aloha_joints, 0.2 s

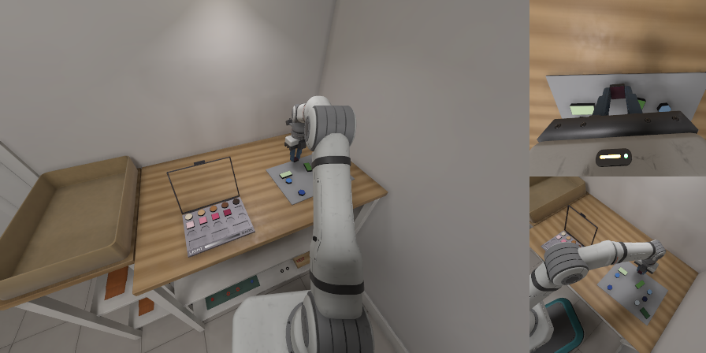R joints 7 45 70 0 64 -31, 719 -74 845, 1 1 -100, 42 -91 0, 26. Torso joints 372. Base. Camera 7 142 1408, 72 -7 -69, -9 -100 0
[0.114, 0.792, 1.228, 0.007, 1.114, -0.546, 0.24, 0.372, 0.000, 0.000, 0.000]

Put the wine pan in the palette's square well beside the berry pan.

[0.072, 0.691, 1.352, 0.006, 1.092, -0.495, 0.19, 0.372, 0.000, 0.000, 0.000]
